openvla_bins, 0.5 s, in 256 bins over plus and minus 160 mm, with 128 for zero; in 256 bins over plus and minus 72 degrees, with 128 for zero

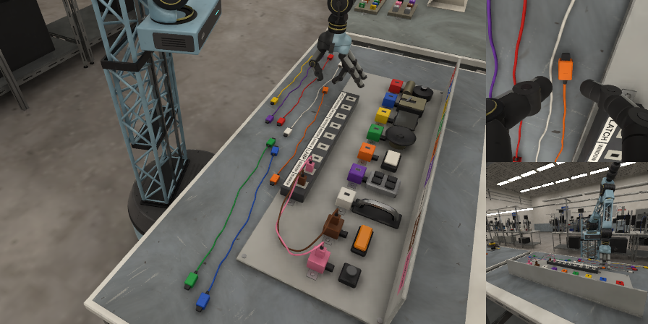R 317 -316 1354, -1 74 67, 94 24 -25, 31, tips 0 -29 176, 30 123 159, 0 25 178, -30 121 160. Base. Camera 773, 0 -72 -69

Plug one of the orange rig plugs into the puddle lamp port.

126 149 143 128 126 128 52 128 128 128 128 129 127 128 128 128 128 128 128 128 128 128
